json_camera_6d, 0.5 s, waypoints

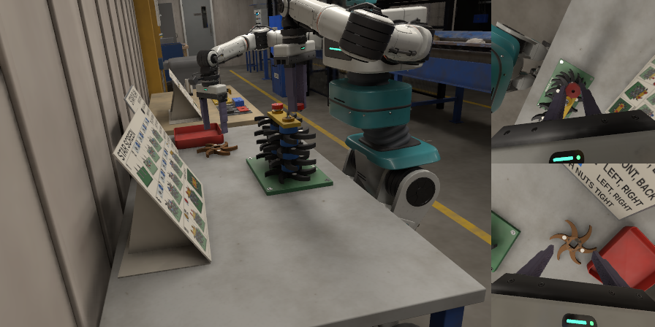R -115 -135 1474, 9 93 35, -67 -20 71, 97. L 142 -159 1058, 9 94 34, -65 31 -69, 34. Base. Camera 1272, -8 -93 -35
{"right": {"position": [-0.115, -0.135, 1.474], "rotation": [-0.734, 0.295, -0.612, -0.674, -0.203, 0.710], "gripper": 0.097}, "left": {"position": [0.142, -0.159, 1.058], "rotation": [0.757, 0.162, -0.633, -0.647, 0.315, -0.694], "gripper": 0.034}, "base": [0.000, 0.000, 0.000]}

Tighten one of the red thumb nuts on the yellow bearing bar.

{"right": {"position": [-0.114, -0.117, 1.481], "rotation": [-0.681, 0.307, -0.665, -0.728, -0.184, 0.660], "gripper": 0.097}, "left": {"position": [0.120, -0.177, 1.111], "rotation": [0.778, 0.159, -0.608, -0.623, 0.322, -0.713], "gripper": 0.000}, "base": [0.000, 0.000, 0.000]}
